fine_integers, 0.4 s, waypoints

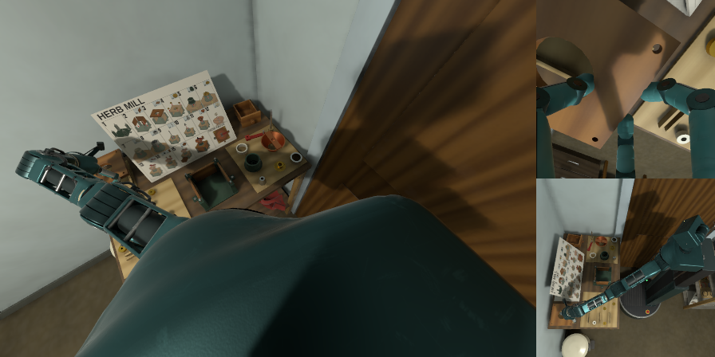R 654 311 887, 3 0 -100, -100 -3 -3, 44, tips 0 -42 153, 22 12 148, -22 12 148. Base. Camera 83 -34 1495, 38 -25 -89, -55 -84 0
65443,31101,88742,-22380,21664,-340,4442,0,-4181,15253,2152,1242,14830,-2154,1244,14843,0,0,0

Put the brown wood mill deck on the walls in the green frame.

65414,31116,95237,-22360,21658,-370,2956,0,-1571,14445,900,491,14228,-850,491,14241,0,0,-1
